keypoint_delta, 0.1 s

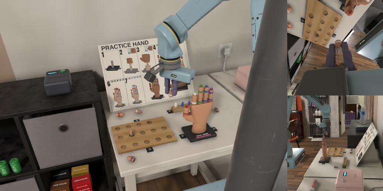R 73 395 691, 0 100 1, 85 0 -53, 15. Base. Camera 608, -2 51 86, 100 3 0

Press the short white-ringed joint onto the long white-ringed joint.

R551494516511500503491500497 B500500500
